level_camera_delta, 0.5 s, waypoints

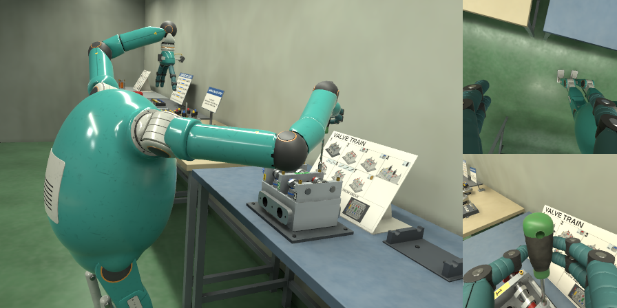R 337 180 1330, 26 41 87, 96 -1 -28, 25, tips 0 -21 145, 12 21 146, -12 21 145. L -273 145 1736, 0 100 0, 56 0 -83, 126, tips 0 75 145, 12 -74 147, -12 -74 147. Base. Camera 1400, 2 24 97, 100 -7 0

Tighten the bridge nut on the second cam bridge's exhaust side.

R505501498500541500485t500529485i500477491m500478491 L500500500 B500500500
